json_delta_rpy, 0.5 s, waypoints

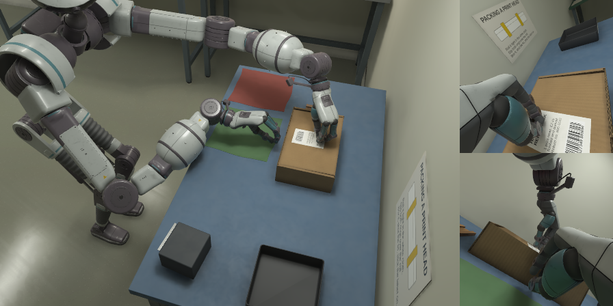R 845 33 897, 68 -2 -73, 73 -1 68, 5, tips 21 45 153, 30 71 155, 6 71 154. L 1015 29 954, 4 -6 -100, -64 76 -7, 0, tips 21 -51 151, 31 -65 154, 6 -63 153. Base. Camera 997 -1006 1939, -20 65 -74, 96 29 0

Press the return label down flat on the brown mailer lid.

{"right": {"position": {"x": 3.1, "y": 0.0, "z": -1.0}, "rotation": {"roll": 0.0, "pitch": 0.9, "yaw": 0.0}, "thumb": {"thumb_x": 0.2, "thumb_y": 0.4, "thumb_z": 0.3}, "index": {"index_x": 0.0, "index_y": 0.2, "index_z": 0.1}, "middle": {"middle_x": 0.0, "middle_y": 0.2, "middle_z": 0.1}}, "left": {"position": {"x": 3.2, "y": 2.0, "z": 2.9}, "rotation": {"roll": 0.1, "pitch": -0.1, "yaw": 0.1}, "thumb": {"thumb_x": 0.1, "thumb_y": -2.6, "thumb_z": -1.0}, "index": {"index_x": -0.7, "index_y": 3.6, "index_z": -1.4}, "middle": {"middle_x": 0.0, "middle_y": 0.4, "middle_z": -0.3}}}
